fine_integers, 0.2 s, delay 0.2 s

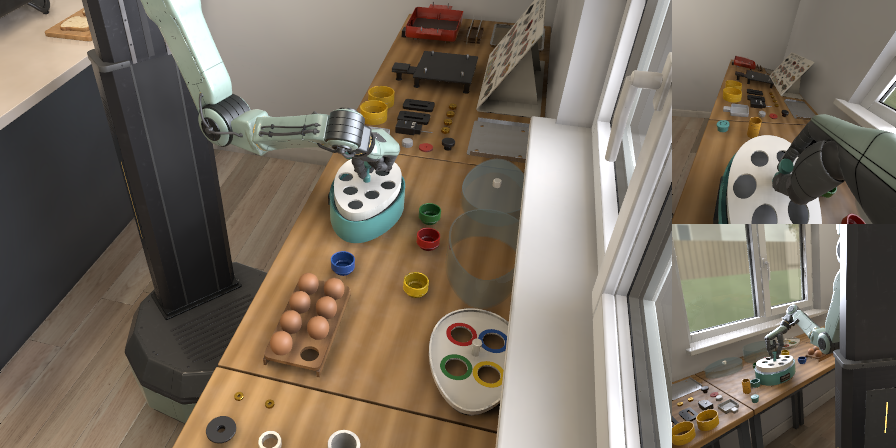R 431 307 124, -30 5 -95, -10 99 8, 0, tips 19 45 148, 22 69 150, 8 54 76, -14 52 67. Base. Camera 1420 -423 957, -65 42 -63, 55 83 -1
43068,30689,12395,1668,-28285,-920,0,1947,4458,14812,2151,6930,14993,847,5436,7576,-1352,5176,6707,0,0,0

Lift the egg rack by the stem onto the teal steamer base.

43046,30707,11328,1639,-28459,-602,0,2272,6172,14203,2461,5172,14342,845,5434,7560,-1350,5180,6699,15,0,-1
